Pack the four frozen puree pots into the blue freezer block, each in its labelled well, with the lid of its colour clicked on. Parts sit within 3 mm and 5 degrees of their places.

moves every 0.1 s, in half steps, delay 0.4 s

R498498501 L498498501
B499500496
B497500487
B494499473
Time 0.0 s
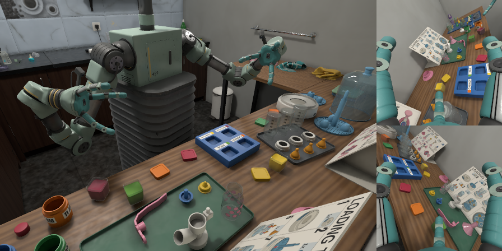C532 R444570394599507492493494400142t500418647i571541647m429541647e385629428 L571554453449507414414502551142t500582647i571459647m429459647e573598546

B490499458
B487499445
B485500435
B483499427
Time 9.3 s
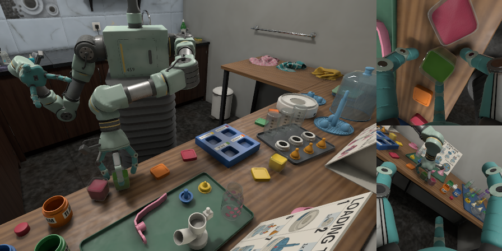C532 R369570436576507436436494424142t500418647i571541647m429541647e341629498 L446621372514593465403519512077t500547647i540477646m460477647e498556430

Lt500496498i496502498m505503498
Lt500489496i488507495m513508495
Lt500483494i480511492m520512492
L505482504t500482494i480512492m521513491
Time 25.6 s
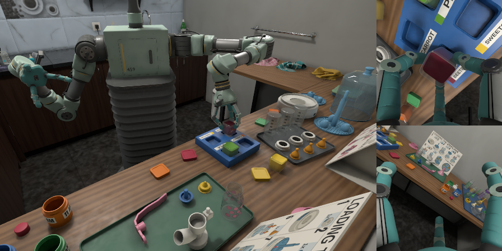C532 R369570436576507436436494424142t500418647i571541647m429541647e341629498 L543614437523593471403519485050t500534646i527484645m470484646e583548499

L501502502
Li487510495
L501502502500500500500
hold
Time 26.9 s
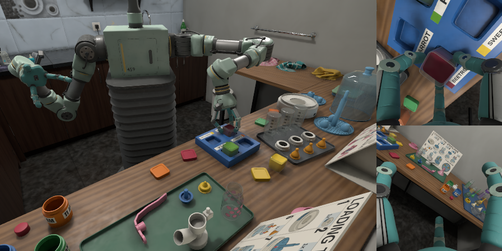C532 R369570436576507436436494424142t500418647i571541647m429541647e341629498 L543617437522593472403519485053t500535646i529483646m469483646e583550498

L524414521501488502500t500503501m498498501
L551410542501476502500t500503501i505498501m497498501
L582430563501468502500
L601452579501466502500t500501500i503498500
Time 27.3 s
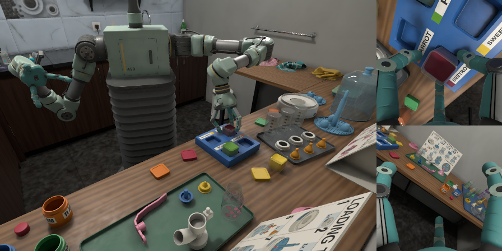C532 R369570436576507436436494424142t500418647i571541647m429541647e341629498 L543615437523593472403519485067t500543646i535480646m463480646e583550498

L613474586501468502500
L617484590501472502500
L619492589500474500500
L617496590500474500500
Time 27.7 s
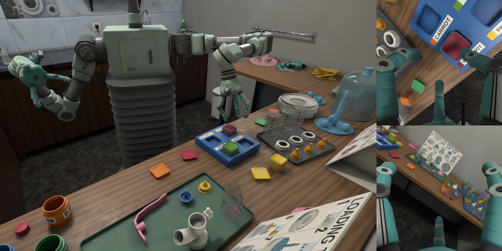C532 R369570436576507436436494423142t500418647i571541647m429541647e341629498 L554602445525594476406518472076t500546647i540477647m460477647e585545512

L617500590500472500500
L616502589500472500500e474534604
L616508589499472498500e472536596
L615512587499472498500e471536583
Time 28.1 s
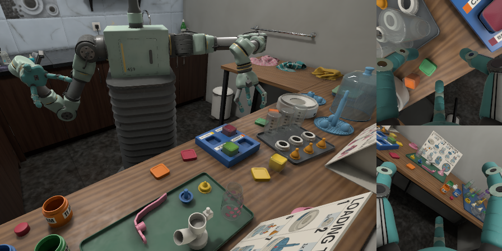C532 R369570436576507436436494423142t500418647i571541647m429541647e341629498 L571600457527594479410517459076t500546647i540477646m460477647e585549530

L608524582501472497500
L594532572501470497500
L568542555500474496500
L542544535498478497500
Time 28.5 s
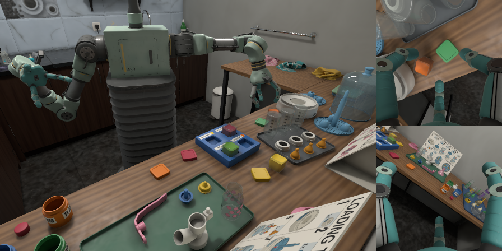C532 R369570436576507436436494423142t500418647i571541647m429541647e341629497 L592602473530594484419517444076t500546647i540477646m460477647e580556552

L520532518
hold
hold
hold
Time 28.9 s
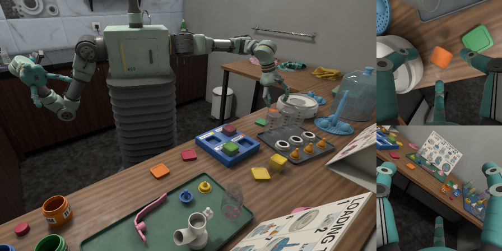C532 R369570436576507436436494423142t500418647i571541647m429541647e341629498 L606608483533594489428517433076t500546647i540477646m460477647e577559559

hold
L497516499500494500500
L497534499502488499500
L497550499503488501500e506504487
L497552499e504510491
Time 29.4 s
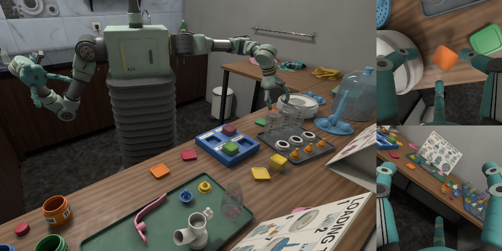C532 R369570436576507436436494424142t500418647i571541647m429541647e341629498 L607610484534593489430518431076t500546647i540477646m460477647e577559560

L498542501
L498530501
hold
hold
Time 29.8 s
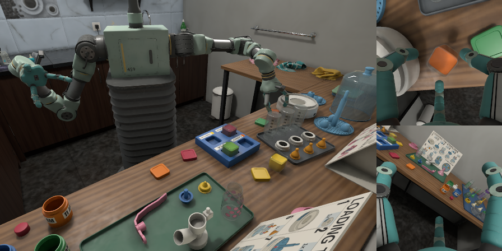C532 R369570436576507436436494424142t500418647i571541647m429541647e341629498 L607616484535593492434518427076t500546647i540477646m460477647e578559558

hold
L498498501
hold
hold
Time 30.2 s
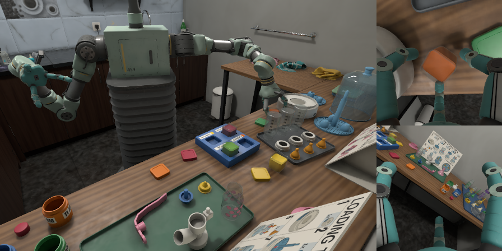C532 R369570436576507436436494424142t500418647i571541647m429541647e341629497 L607621484534594492434518427076t500546647i540477646m460477647e578560558

Lt500491500i493504500m508504500
Lt500488500i490506500m511506500
Lt500488500i490506500m511506499
Lt500489500i490506500m510506499
Lt500499500i496502500m501500500
Lt500497499i497502499m504503499
Lt500490496i489507496m513508495
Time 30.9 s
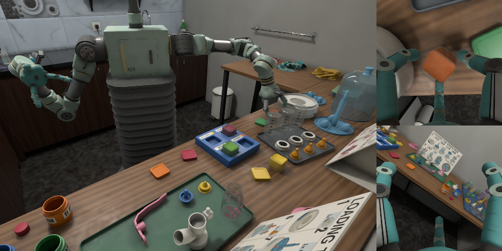C532 R369570436576507436436494424142t500418647i571541647m429541647e341629497 L607621483534594492434518427059t500537647i533481646m467481647e578560558

Lt500483494i482511492m520513491
L496480500t500482494i480511492m522514491
L494450501500504500500
L481418495500508500500i482510493
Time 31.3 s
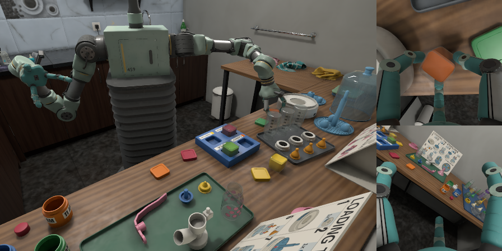C532 R369570436576507436436494424142t500418647i571541647m429541647e341629497 L607621483534594492434518427054t500535647i530483647m469482647e578560558

L457398486500516500500
L429396471501522502500
L407410453501528502500e517482462
L395432437501530502500e524482439
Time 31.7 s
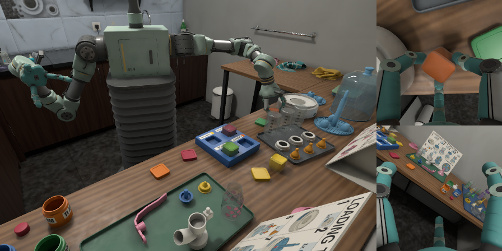C532 R369570436576507436436494424142t500418647i571541647m429541647e341629497 L607619483534594492434518427049t500533646i527484645m471483646e578560558

L390452422501530502500
L391468412501528502500
L395476402501526502500m520515491
L400484397501526502500
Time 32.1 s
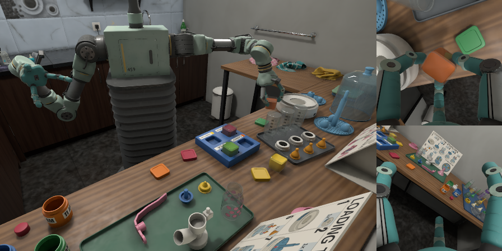C532 R369570436576507436436494424142t500418647i571541647m429541647e341629497 L596603478532594488425518436049t500533646i527484645m471483646e580556554

L409490391500526500500
L415498386498528501500
L423502380498528501500e498466361
L430510376498528501500e491470365
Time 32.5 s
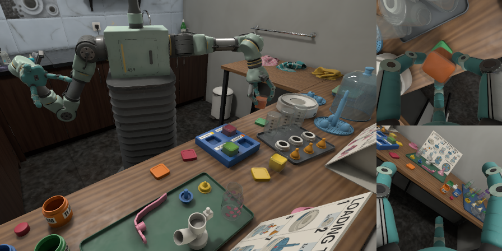C532 R369570436576507436436494424142t500418647i571541647m429541647e341629497 L579597464530594484416518449049t500533646i527484645m471483646e585551536

L440518373497530499500
L454530376497530499500
L468542389497530499500
L481550414497526499500
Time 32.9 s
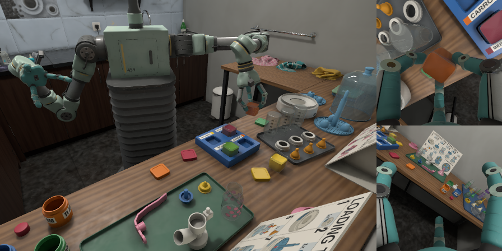C532 R369570436576507436436494424142t500418647i571541647m429541647e341629497 L565598445527594480409517462049t500533646i527484645m471483646e585545514

L492554444497520499500
L497544472497514499500
L500526488
L501510497499504498500
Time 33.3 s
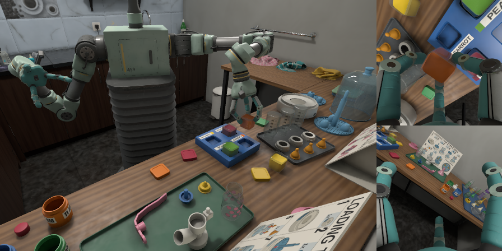C532 R369570435576507436436494424142t500418647i571541647m429541647e341629498 L558603425523594475404518477049t500533646i527484645m471483646e582545497

hold
hold
hold
L499506503501500502500
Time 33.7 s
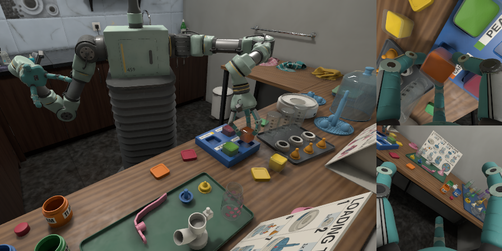C532 R369570436576507436436494424142t500418647i571541647m429541647e341629498 L557610419522594472403518485049t500533646i527484645m471483646e582548495

L500516500503502505500i483510494m520516491
L500528500
L500534500
L499532503
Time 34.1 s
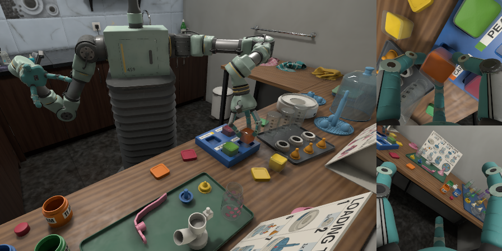C532 R369570436576507436436494424142t500418647i571541647m429541647e341629498 L557610419522594473403518485049t500533646i527484645m471483646e582548494

L499524503
L499512503
hold
hold
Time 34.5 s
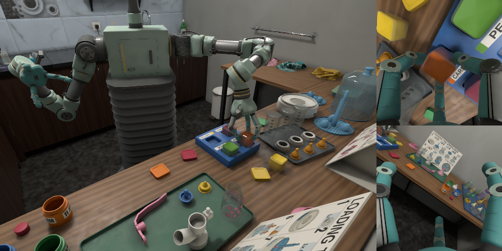C532 R369570436576507436436494424142t500418647i571541647m429541647e341629498 L557616419520595474402516486049t500533646i527484646m470484646e582550494

hold
L499498503t500491497i492505497m510508496
L499496503t500501500i499500500m501500500
Lt500501500i501499500m499499500
Lt500502500i502499500m498499500
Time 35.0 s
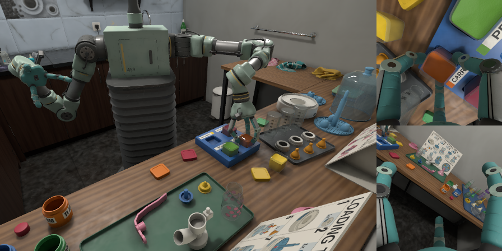C532 R369570436576507436436494424142t500418647i571541647m429541647e341629498 L557618419520594474402516486049t500533646i527484646m470484646e582551494

Lt500503500i503498500m497499500
L500492500t500508500i508496500m493497500
L500468500t500509500m493496500
L500440500502502499500t500506500m495497500
L504420495502512496500t500501500m499499500
L510416489505524492500t500503500i504497501m498498500
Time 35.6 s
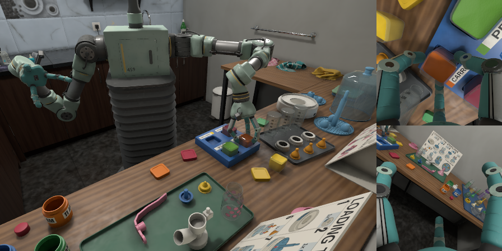C532 R369570436576507436436494424142t500418647i571541647m429541647e341629498 L557617419520594474402516486057t500537647i530482646m467482646e582551494

L520430479507534489500
L530446468509540488500
L538466458511544487500i502499500
L544476453511546487500
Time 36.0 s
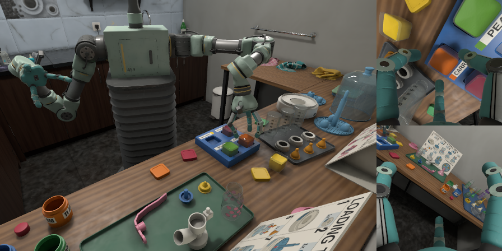C532 R369570436576507436436494424142t500418647i571541647m429541647e341629498 L557609419520595474402517489070t500544647i536479646m462479646e582548494

L546486449511546487500
L548490448509544488500
L549494445509544488500
L549500445508544486500
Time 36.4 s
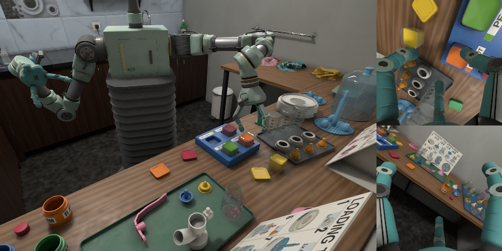C532 R369570436576507436436494424142t500418647i571541647m429541647e341629498 L563601412520594474404525515076t500547647i540477647m460477646e580542491

L549504445508546486500
L546510449510544485500
L542518454511544487500
L536528459511544487500
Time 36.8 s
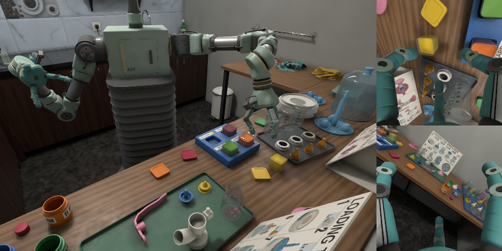C532 R369570436576507436436494424142t500418647i571541647m429541647e341629498 L570600404520595475411529536077t500547647i540476647m460477646e579541488

L526538473507540489500
L516542484505532490500
L508532493503520493500
hold
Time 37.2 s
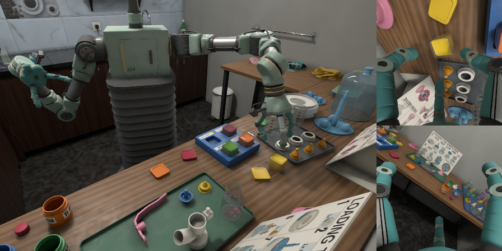C532 R369570436576507436436494424142t500418647i571541647m429541647e341629498 L578603395521594475428532561077t500547647i540476647m460477646e575541480

hold
hold
hold
L498516501
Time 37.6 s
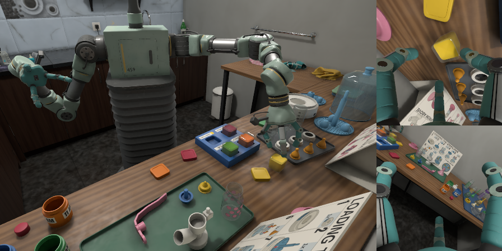C532 R369570436576507436436494424142t500418647i571541647m429541647e341629498 L580608393521594475438533571077t500547647i540476647m460477646e574544478

L496536500
L496552500
L496554500
L498542501
L498530501
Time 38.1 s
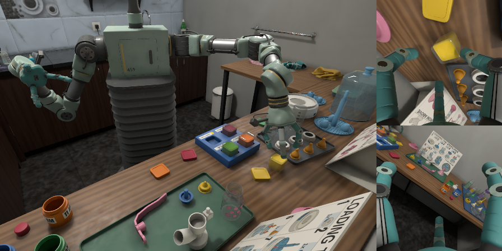C532 R369570436576507436436494424142t500418647i571541647m429541647e341629498 L580611392522594474439533572077t500547647i540476647m460477646e574545477

L499514503
L499506503
hold
hold
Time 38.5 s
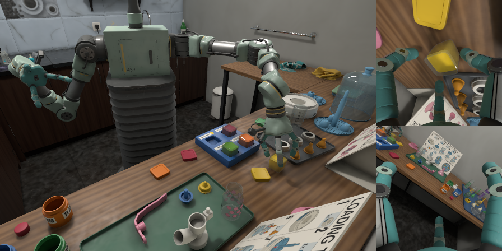C532 R369570436576507436436494424142t500418647i571541647m429541647e341629498 L580619392522594474439533572077t500547647i540476647m460477646e574549476

hold
Lt500492500i493504500m507504500
Lt500488500i490506500m510506500
Lt500488500i490506500m510506500
Lt500488500i489506500m510506500
Lt500498499i497502499m503502499
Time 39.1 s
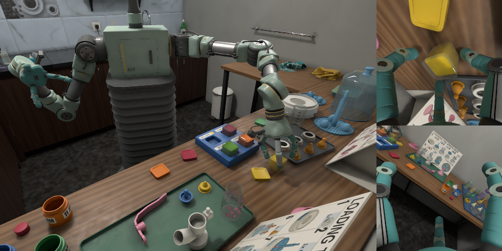C532 R369570436576507436436494424142t500418647i571541647m429541647e341629498 L580620392522594474439533572077t500547647i540476647m460477646e574550476

Lt500493497i490506496m510506496
Lt500487495i482511493m518510493
Lt500484495i480511492m520511492
L498478501
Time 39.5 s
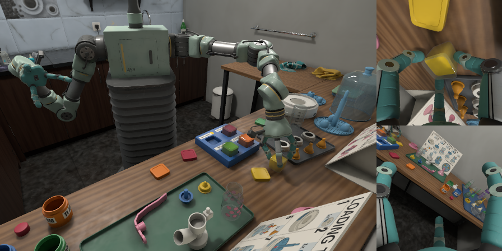C532 R369570436576507436436494424142t500418647i571541647m429541647e341629498 L580620392521594474439533572054t500534647i531482647m469482647e574550476

L497448502
L485414509
L466390521500502500500
L438388537
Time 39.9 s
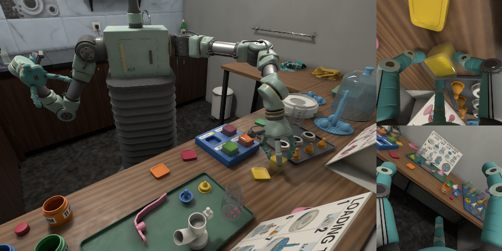C532 R369570436576507436436494424142t500418647i571541647m429541647e341629498 L580620392521594474439533572051t500533646i530483646m471484646e574550476

L413404553500504500500
L392430565
L377454571
L372474575500504500500
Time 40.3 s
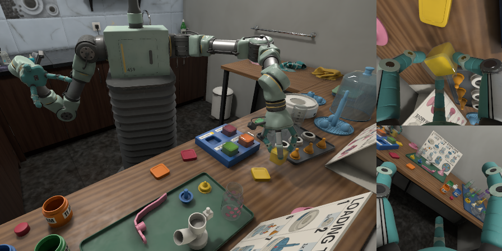C532 R369570436576507436436494424142t500418647i571541647m429541647e341629498 L578610393521594474439534572051t500533646i530483646m471484646e575544478

L370488576
L370500576501504502500
L370510576501504502500
L379526570503504501500
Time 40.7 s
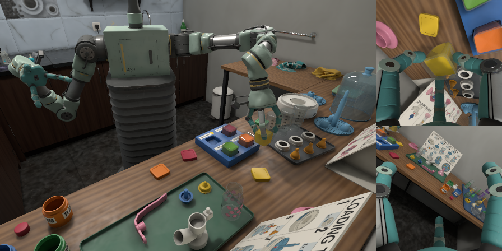C532 R369570436576507436436494424142t500418647i571541647m429541647e341629498 L560596403521594473440534573051t500533646i530483646m471484646e576536484

L394544564i480509492m520509492
L419558548501504502500
L449562531
L475552517
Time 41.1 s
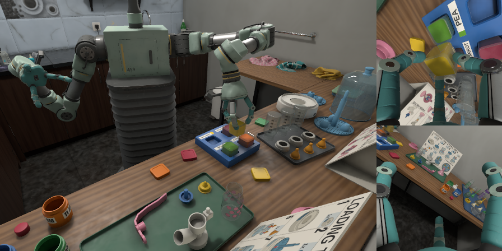C532 R369570436576507436436494424142t500418647i571541647m429541647e341629498 L539597415521594473442534574051t500533646i530483646m471484646e575535481

hold
L498512504500500500500
L499500503
hold
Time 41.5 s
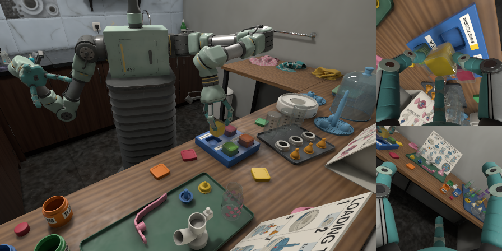C532 R369570435576507436436494424142t500418647i571541647m429541647e341629498 L527606422520594473443533575051t500533646i530483646m471484646e573539476

hold
L498506501503500501500
L498518501505498501500
L498530501
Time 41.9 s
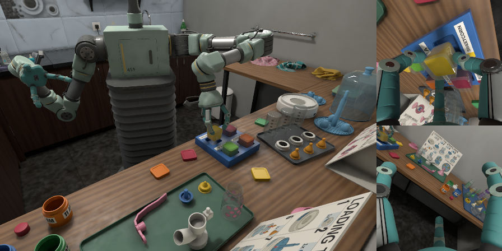C532 R369570436576507436436494424142t500418647i571541647m429541647e341629498 L526609423520594473443533575051t500533646i530483646m471484646e573540476

L498536501
L499532503
L499524503
L500514504
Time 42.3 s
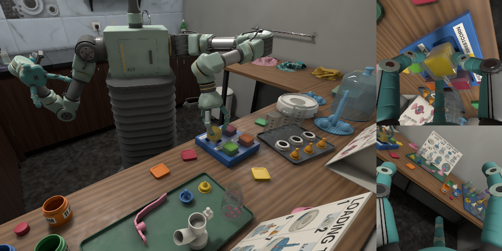C532 R369570436576507436436494424142t500418647i571541647m429541647e341629498 L526610423519595475443532576051t500533646i530483646m471484646e573540475

hold
hold
hold
L501498502t500493498i490505497m511504497
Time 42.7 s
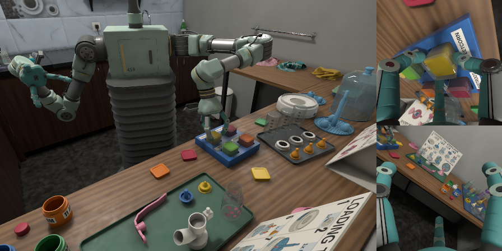C532 R369570436576507436436494424142t500418647i571541647m429541647e341629498 L526616423519595476443531576051t500533646i530483646m471484646e572544474

L501494502t500501500i500501500m501500500
Lt500502500i501500500m499500500
Lt500503500i502499500m498499500
Lt500503500i502498500m497498500
L500492500t500507500i505496500m494496500
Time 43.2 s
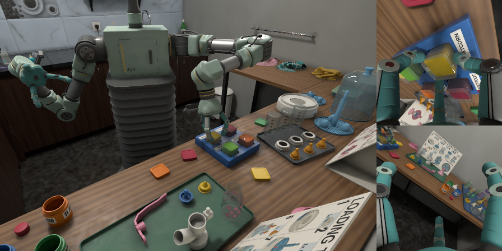C532 R369570436576507436436494424142t500418647i571541647m429541647e341629498 L526616423519595476443531576052t500533646i530483646m470483646e572544474

L498468501
L497444499501502502500
L485438490508512502500
L467452480517522506500t500504500i504498500m497498500
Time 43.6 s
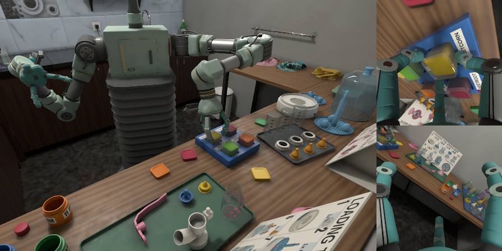C532 R369570436576507436436494424142t500418647i571541647m429541647e341629498 L526616423519595476443531576059t500537646i533481646m467482646e572544474

L442474462524530509500t500508500i507496500m494496500
L422492449528534511500
L409508438526538512500
L406520437524538513500
